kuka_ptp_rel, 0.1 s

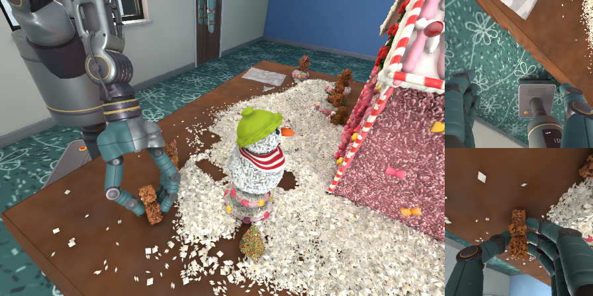R joints 25 38 -38 111 -35 -5 -36, 424 -808 817, 15 -40 -91, 93 37 -1, 30, tips 0 -30 231, 37 27 234, 0 28 234, -37 29 234. L joints -17 33 -25 91 -8 58 90, 715 266 1084, 0 0 -100, 0 -100 0, 202, tips 0 120 232, 37 -117 234, 0 -117 234, -37 -117 234. Torso joints 109. Camera 529 -1197 1307, 17 76 -62, 98 -17 6

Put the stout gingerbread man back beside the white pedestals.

R: PTP_REL {A1 -0.02, A2 -0.30, A3 0.06, A4 0.06, A5 -0.09, A6 0.22, A7 -0.05}
R: GRIP(14.8)
